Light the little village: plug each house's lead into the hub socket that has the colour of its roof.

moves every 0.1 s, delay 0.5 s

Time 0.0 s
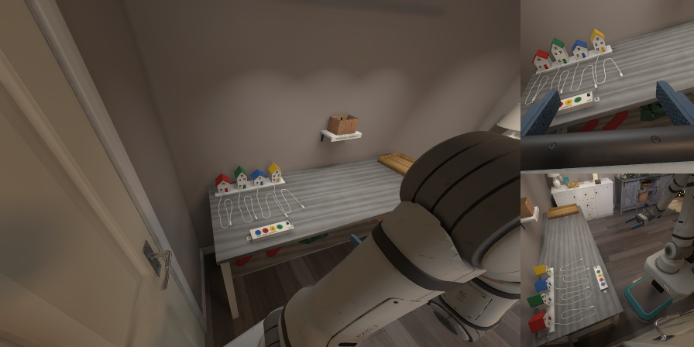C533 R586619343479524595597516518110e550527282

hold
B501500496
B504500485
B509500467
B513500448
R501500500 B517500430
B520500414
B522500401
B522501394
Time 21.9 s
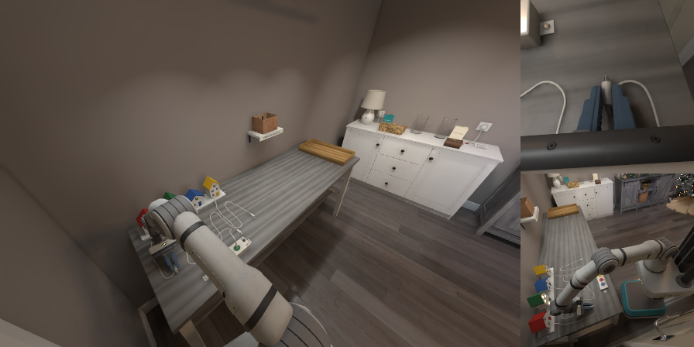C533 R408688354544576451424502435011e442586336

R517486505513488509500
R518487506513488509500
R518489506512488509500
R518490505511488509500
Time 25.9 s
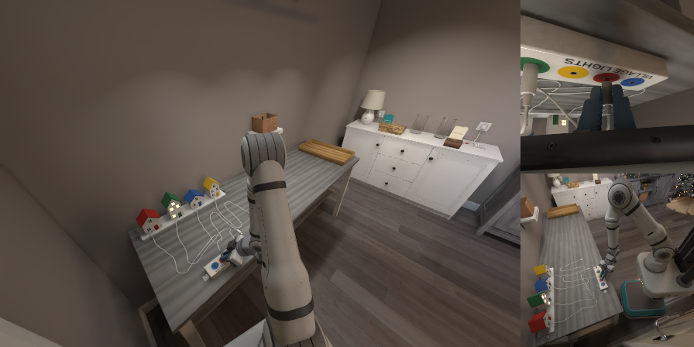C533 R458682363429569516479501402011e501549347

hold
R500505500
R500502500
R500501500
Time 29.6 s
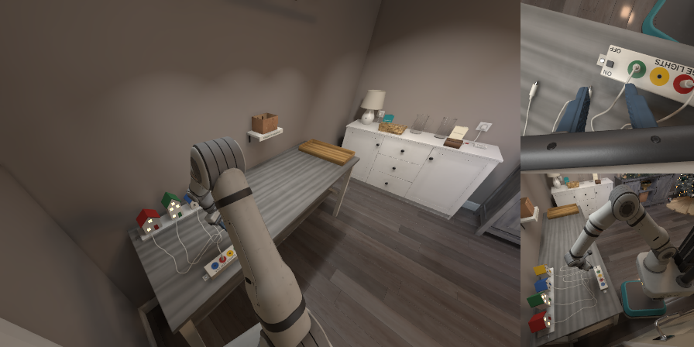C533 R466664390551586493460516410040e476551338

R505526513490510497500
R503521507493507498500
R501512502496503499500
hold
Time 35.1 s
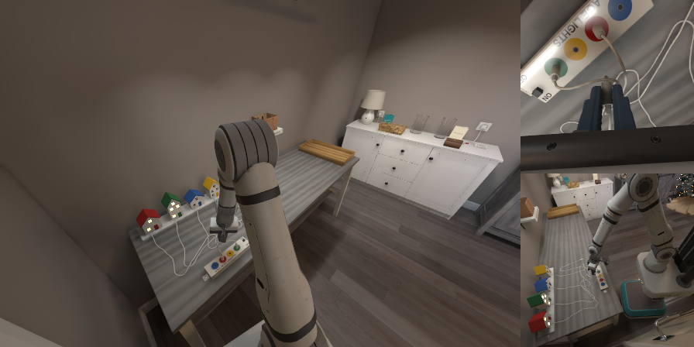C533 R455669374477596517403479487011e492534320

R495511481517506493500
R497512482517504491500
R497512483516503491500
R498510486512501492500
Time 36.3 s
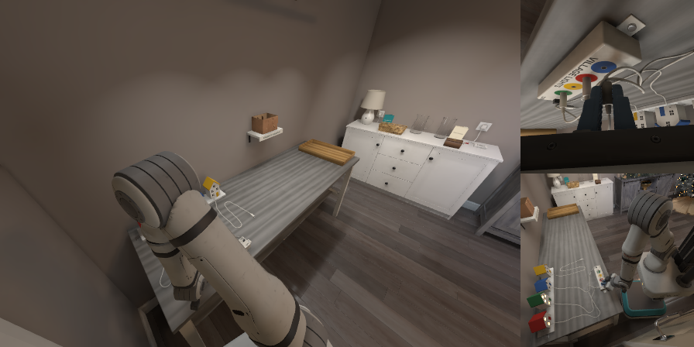C533 R450678354502571571400500504011e460544308

R500492500
R500484500
R500476500
R500475500
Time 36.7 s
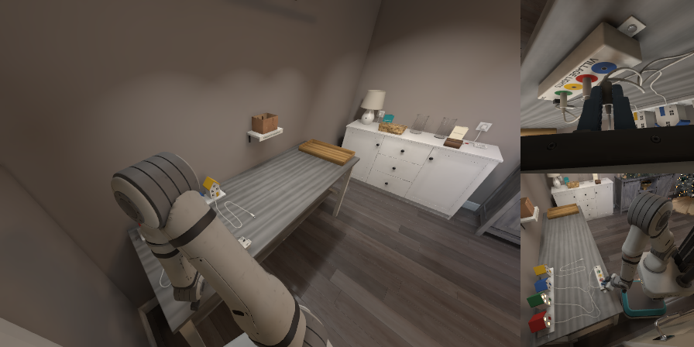C533 R450678354502571571400500504011e459544308

R500478500
R500483500
R500491500
hold
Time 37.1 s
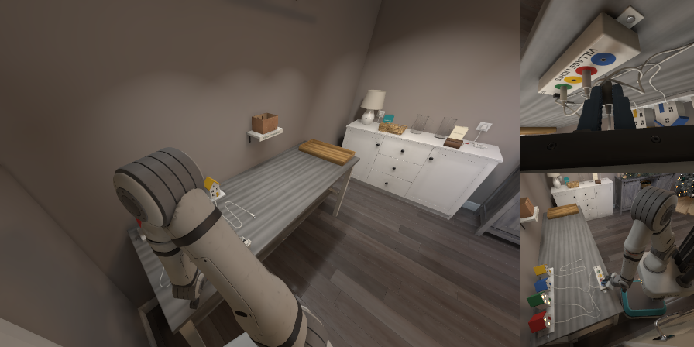C533 R450672354502571571400500504011e465540305

R500500500
hold
hold
hold
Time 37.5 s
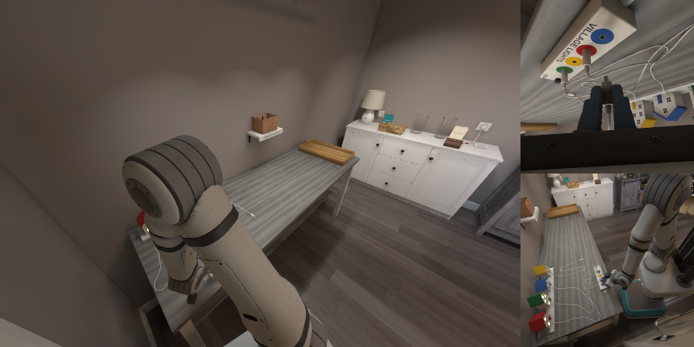C533 R450665354502571571400500504011e472535302

R500507501
R501515501
R501523501
R501525500500500501500
R501521500
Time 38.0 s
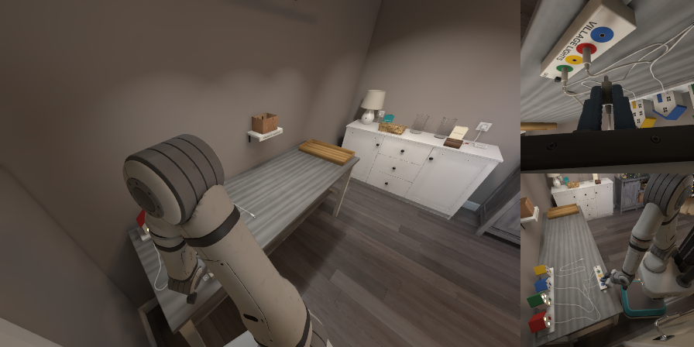C533 R450665354502571571400500504011e472535301

R501516500
R501509500
R500503500
hold
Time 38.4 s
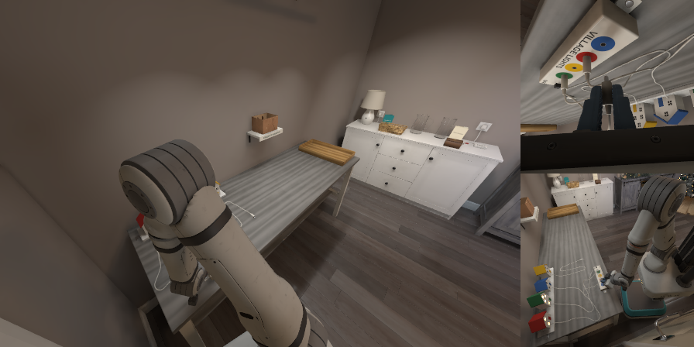C533 R451672354502571571400500504011e464541306

hold
R500504500
R500508500501500500500
R500509500
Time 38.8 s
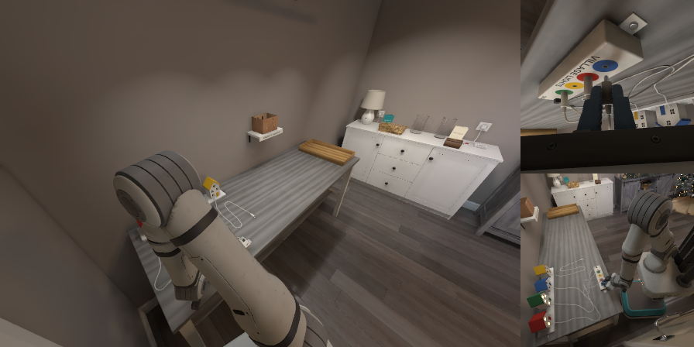C533 R451678355502571571400499504011e460544308

R500508500
R501508500
R500510500
R500511500
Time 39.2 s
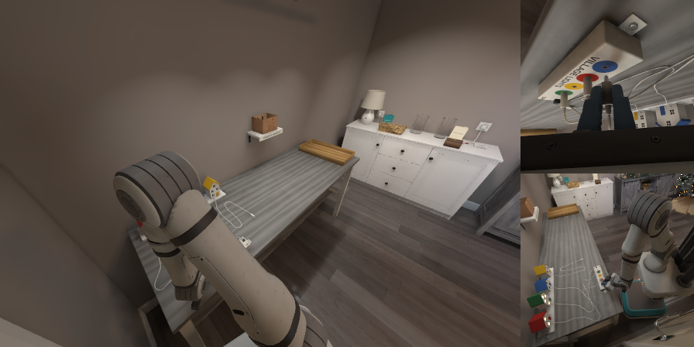C533 R451679355502571571400499504011e458546309

R500512500499500500500
R500509500
hold
hold
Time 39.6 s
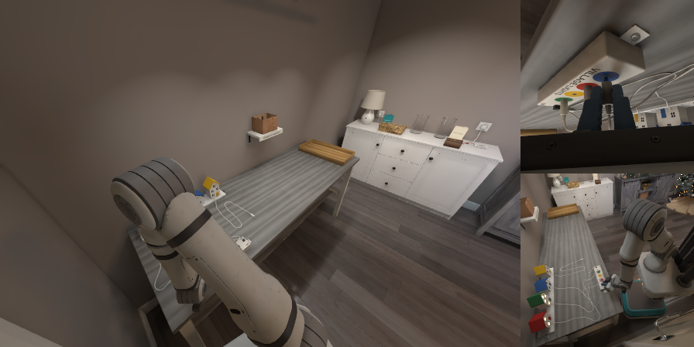C533 R451682355502570572400499504011e455549311

R500504500
R500502500
R500500500
R500499500498500500513
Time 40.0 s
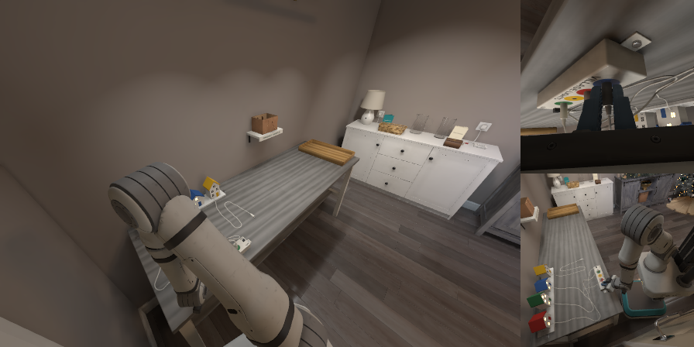C533 R451684355502568573400498504011e453551311

hold
hold
hold
hold
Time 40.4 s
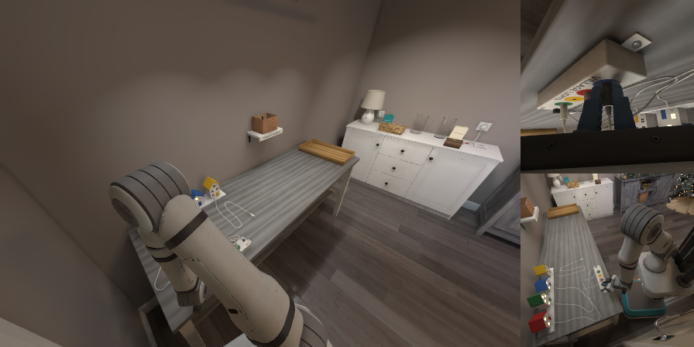C533 R451683355502569572400499504011e454550311

R500497500496499502500
R500494500492498503500
R501491500488497505500
R501489501485497506500
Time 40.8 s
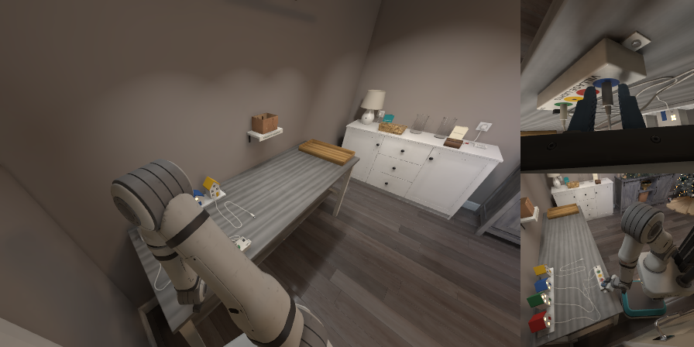C533 R451683355502570571400499504024e455549311

R501486502483495506500
R501484503483493505500
R502483505483492505500
R502483507484491504500
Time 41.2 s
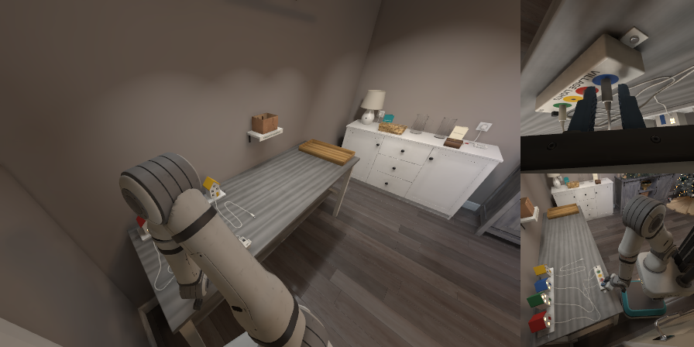C533 R451681355497577564400495501024e462544312

R504483510484490503500
R505482512485489502500
R507483516485488501500
R509484518486487499500
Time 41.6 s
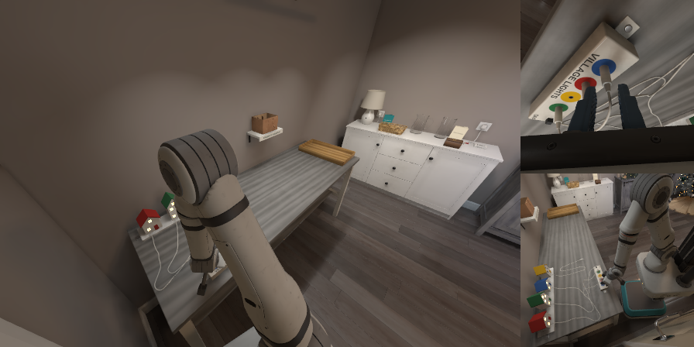C533 R451675356486589543401487495024e480534312

R510486522487486497500
R511487526488486496500
R514489530488486494500
R516492533488486493516
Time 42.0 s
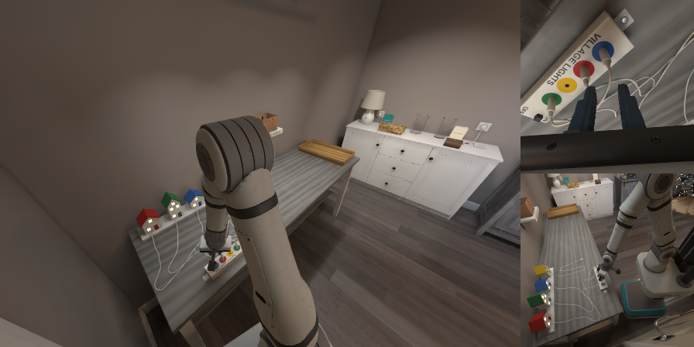C533 R453668361477595520403481483024e492531313

R517494537489486493500
R519496540489487492500
R521499544490487491500
R522503547490488490500
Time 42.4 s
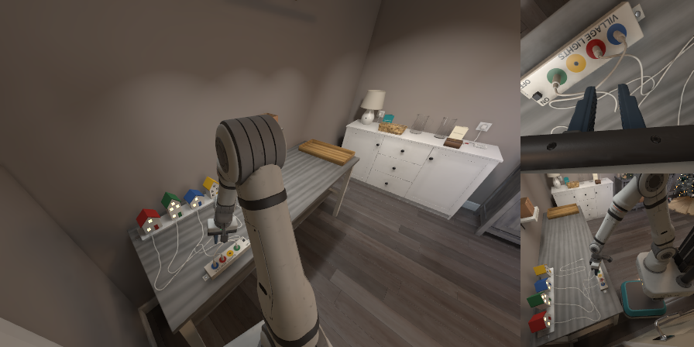C533 R457662372480598499407481467024e496533320

R523506549491490489500
R523508549492492489500
R523511548493493490500
R523514547493494490500
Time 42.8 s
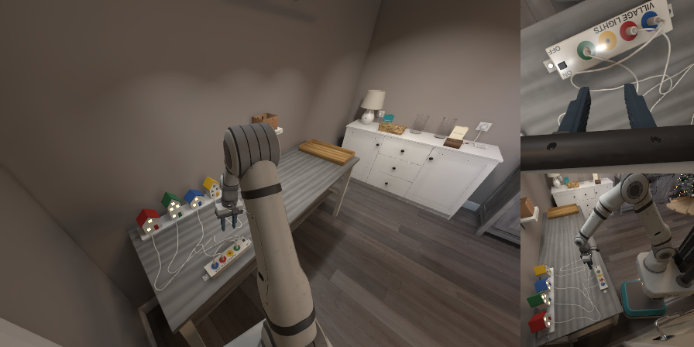C533 R465660388493598481414484452040e495541335

R523518547494494490500
R522521546495495490500
R520525541496496490500
R518528535496497490500
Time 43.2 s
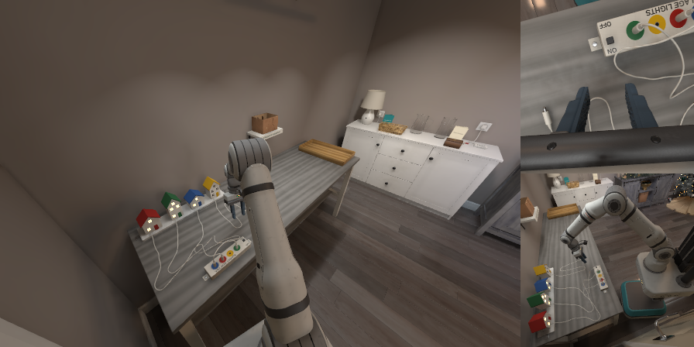C533 R474663408510594469418490443040e493558352

R512527524496497492500
R506523514497497494500
R501513505498498496500
hold
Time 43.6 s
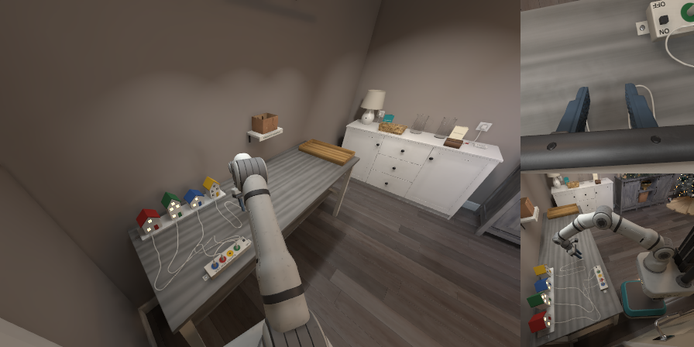C533 R484672426526589462422496438040e492582367

hold
hold
hold
R500508499500500500479
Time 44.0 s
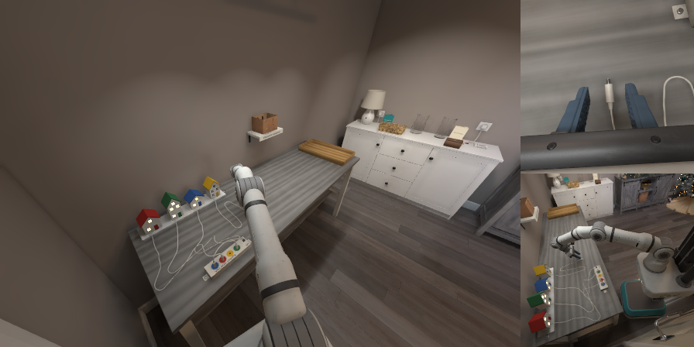C533 R487681433535584459424500435040e491601373

R501515497499500499500
R501520497498500499500
R500519498498499499500
R500518498
